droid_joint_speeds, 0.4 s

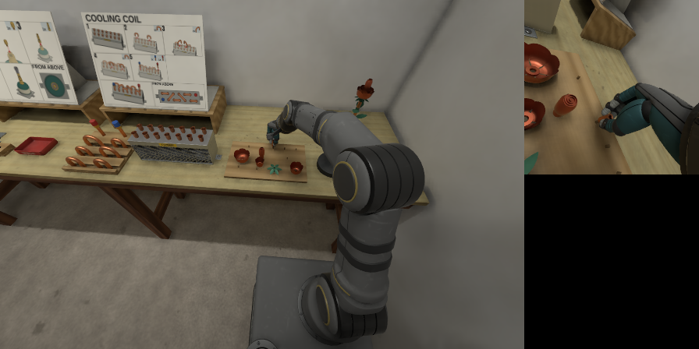R joints -10 21 6 94 11 30 -21, 557 163 47, 0 0 -100, 89 45 0, 5, tips 13 29 104, 20 46 105, 6 48 105. Torso joints 382. Camera 14 165 547, 61 5 -79, 8 -100 0

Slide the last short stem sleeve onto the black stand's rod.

[0.17, -0.35, -0.06, -0.10, 0.07, 0.47, -0.09, 1.00, 0.000, 0.000, 0.000, 0.000, 0.000, 0.000, 0.000, 0.000, 0.000, 0.000]
